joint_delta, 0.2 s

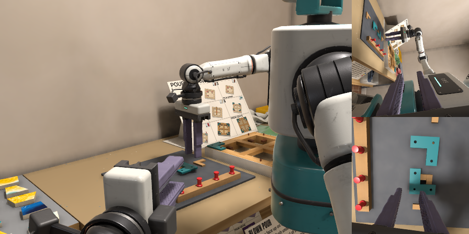R joints 81 73 -88 108 -94 86 -17, 412 -376 77, -2 -1 -100, 80 -60 -1, 38. L joints -17 36 33 117 137 -97 -155, 270 227 250, 0 -100 0, 1 0 100, 30. Torso joints 355. Base. Camera 104 704 458, 31 -92 -23, -95 -32 -2

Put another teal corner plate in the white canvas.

R490446497464487486463500 B500500500
